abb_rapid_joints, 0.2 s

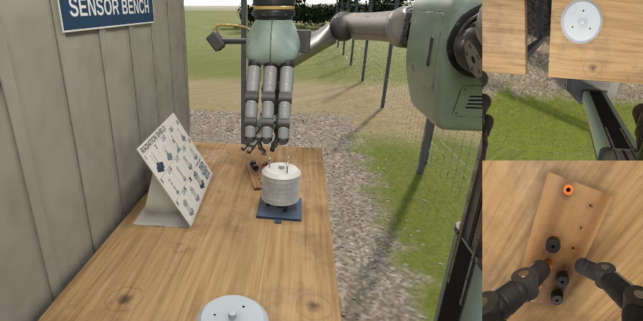R joints 93 62 -123 84 -57 6 74, 511 -473 141, 3 4 -100, 78 63 5, 22, tips 0 -21 145, 23 102 129, 0 19 147, -23 99 133. L joints 156 51 -140 113 -83 36 -133, 448 352 497, 0 0 -100, 0 -100 0, 126, tips 0 76 145, 23 -74 147, 0 -74 147, -23 -74 147. Torso joints 944. Base. Camera 409 933 660, 14 -92 -38, -99 -15 0
T_ROB_R: MoveAbsJ [93.1,62.3,-123.3,84.0,-57.1,5.7,73.8], vmax, fine, tool0;
T_ROB_R: g_MoveTo 21.9;
T_ROB_R: Set_thumb [0.0,-20.7,145.0];
T_ROB_R: Set_index [23.0,102.2,129.4];
T_ROB_R: Set_middle [0.0,18.9,146.6];
T_ROB_R: Set_ring [-23.0,98.8,132.5];
T_ROB_L: MoveAbsJ [155.8,51.4,-139.9,113.2,-83.3,35.6,-133.3], vmax, fine, tool0;
T_ROB_L: g_MoveTo 126.1;
T_ROB_L: Set_thumb [0.0,75.7,144.9];
T_ROB_L: Set_index [23.0,-74.0,146.6];
T_ROB_L: Set_middle [0.0,-74.0,146.6];
T_ROB_L: Set_ring [-23.0,-74.0,146.6];
Set_torso [943.9];
Set_base [0.0,0.0,0.0];

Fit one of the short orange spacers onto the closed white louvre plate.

T_ROB_R: MoveAbsJ [86.9,59.8,-122.8,73.5,-52.6,9.2,65.9], vmax, fine, tool0;
T_ROB_R: g_MoveTo 21.8;
T_ROB_R: Set_thumb [0.0,-20.4,145.1];
T_ROB_R: Set_index [23.0,101.9,129.6];
T_ROB_R: Set_middle [0.0,19.2,146.7];
T_ROB_R: Set_ring [-23.0,101.1,130.3];
T_ROB_L: MoveAbsJ [155.8,51.4,-140.0,113.3,-83.2,35.5,-133.3], vmax, fine, tool0;
Set_torso [944.7];
Set_base [0.1,0.0,0.0];
